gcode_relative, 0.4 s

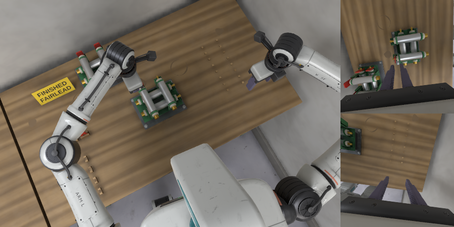R 419 -341 179, 0 0 -100, 15 -99 0, 60. L 557 75 148, 1 -2 -100, -99 -15 0, 20. Base. Camera 187 57 1128, 23 -7 -97, -32 -95 -1

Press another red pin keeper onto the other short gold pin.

T2 G91 G1 X-26.2 Y82.5 Z-17.1 A-4.7 B-0.7 C0.1 S19.7
